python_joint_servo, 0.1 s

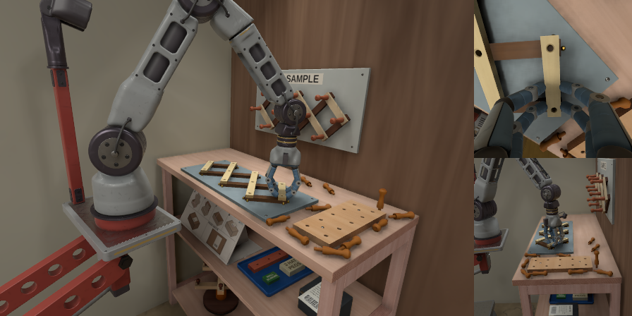R joints 33 24 119 0 38 23, 687 -250 38, -1 1 -100, 57 -82 -2, 19, tips 18 -18 146, 18 18 146, -18 19 146, -18 -17 146. Torso joints 375. Base. Camera 18 -700 371, 69 67 -28, 70 -71 2
arm.servo_j([0.569, 0.424, 2.069, 0.003, 0.666, 0.397])
arm.gripper.move(0.019)
arm.move_thumb(0.018, -0.018, 0.146)
arm.move_index(0.018, 0.018, 0.146)
arm.move_middle(-0.018, 0.019, 0.146)
arm.move_ring(-0.018, -0.017, 0.146)
torso.move(0.375)
base.move(0.000, 0.000, 0.000)

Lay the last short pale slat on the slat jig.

arm.servo_j([0.568, 0.424, 2.069, 0.002, 0.666, 0.399])
arm.gripper.move(0.025)
arm.move_thumb(0.018, -0.021, 0.146)
arm.move_index(0.018, 0.021, 0.146)
arm.move_middle(-0.018, 0.022, 0.146)
arm.move_ring(-0.018, -0.020, 0.146)
